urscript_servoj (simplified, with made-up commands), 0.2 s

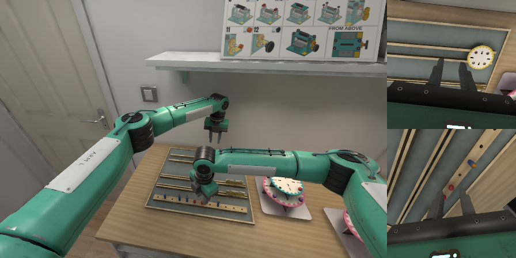R joints 82 16 -95 104 81 -85 -46, 484 31 64, -1 1 -100, -71 -71 0, 30. L joints 90 2 -92 45 92 -88 39, 756 -2 147, 0 0 -100, -9 -100 0, 30. Torso joints 666. Base. Camera 144 13 617, 82 13 -55, 15 -99 0
right: servoj([1.4319, 0.2721, -1.6595, 1.8185, 1.4112, -1.4773, -0.7972])
right: rq_move(186)
left: servoj([1.5759, 0.0268, -1.6112, 0.7940, 1.6015, -1.5439, 0.6781])
left: rq_move(185)
set_torso([0.666])
set_base([0.000, 0.000, 0.0000])

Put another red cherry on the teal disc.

right: servoj([1.4030, 0.2687, -1.6788, 1.8036, 1.3779, -1.4552, -0.8018])
set_base([0.000, 0.000, 0.0002])
